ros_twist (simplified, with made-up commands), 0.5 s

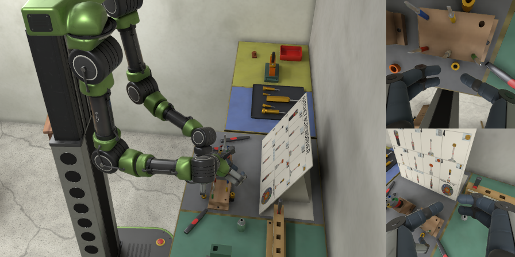R 520 -201 1102, 70 32 -64, 42 -91 0, 23, tips 0 -21 130, 12 20 130, -12 20 130. L 393 -81 904, 4 14 -99, -7 -99 -14, 33, tips 0 26 130, 12 -24 130, -12 -25 130. Base. Camera 424 -1361 2223, -4 78 -62, 100 4 -2

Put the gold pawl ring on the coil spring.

right_twist: {linear: {x: 0.000, y: 0.000, z: 0.000}, angular: {x: 0.00, y: 0.00, z: 0.00}}
right_gripper: {position: 0.023}
right_thumb: {thumb_x: 0.000, thumb_y: 0.000, thumb_z: 0.000}
right_index: {index_x: 0.000, index_y: 0.000, index_z: 0.000}
right_middle: {middle_x: 0.000, middle_y: 0.000, middle_z: 0.000}
left_twist: {linear: {x: -0.004, y: -0.005, z: -0.010}, angular: {x: 0.02, y: 0.03, z: -0.01}}
left_gripper: {position: 0.033}
left_thumb: {thumb_x: 0.000, thumb_y: 0.000, thumb_z: 0.000}
left_index: {index_x: 0.000, index_y: 0.000, index_z: 0.000}
left_middle: {middle_x: 0.000, middle_y: 0.000, middle_z: 0.000}
cmd_vel: {linear: {x: 0.000, y: 0.000}, angular: {z: 0.000}}
